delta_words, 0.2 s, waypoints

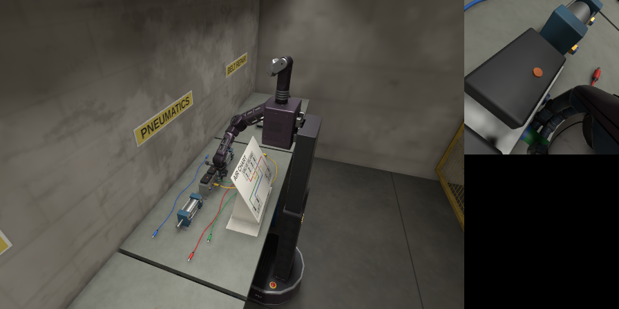R -87 1073 1273, -15 95 -26, 34 30 89, 9, tips 11 30 103, 22 51 105, 6 52 105, -8 36 47, -19 35 42. Base. Camera 1132, 0 56 83, 100 0 0

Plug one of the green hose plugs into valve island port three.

R right 4 down 1 near 1 tipaway 0 close 2t500498500i500502500m500502500r500500500l500500500 B500500500
